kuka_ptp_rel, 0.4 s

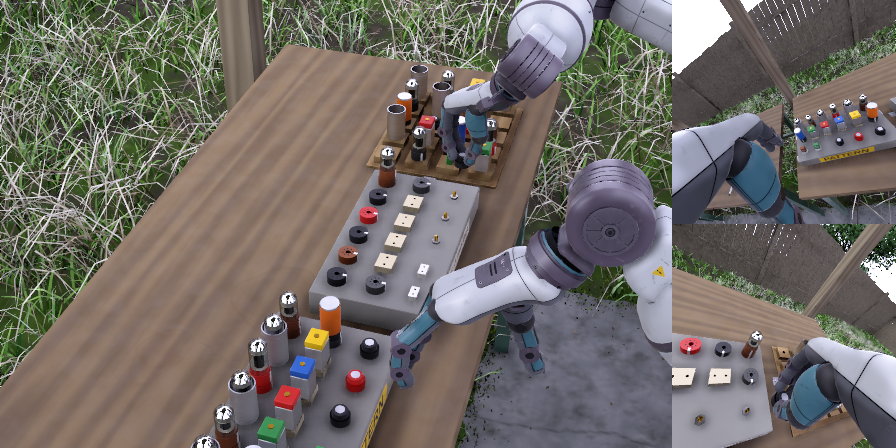R joints 140 50 -93 118 -112 111 -66, 712 -242 103, 0 0 -100, 59 -80 0, 13, tips 22 43 153, 34 74 154, 9 77 155. L joints 134 63 -61 84 77 -92 18, 800 495 307, 0 0 -100, -100 0 0, 119, tips 22 14 152, 30 -130 154, 6 -130 154. Torso joints 282. Base. Camera 934 1224 1062, 1 -79 -61, -100 0 -2

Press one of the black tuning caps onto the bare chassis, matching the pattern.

R: PTP_REL {A1 4.62, A2 -4.35, A3 -8.43, A4 -1.86, A5 2.46, A6 -5.40, A7 3.93}
R: GRIP(0.4)
R: SET_thumb({thumb_x -1.7, thumb_y -4.3, thumb_z 1.2})
R: SET_index({index_x 0.3, index_y 1.2, index_z 0.2})
R: SET_middle({middle_x 0.6, middle_y 1.2, middle_z 0.2})
L: PTP_REL {A1 0.98, A2 0.25, A3 -1.82, A4 0.09, A5 0.61, A6 0.74, A7 0.25}
SET_torso({t1 1.7})
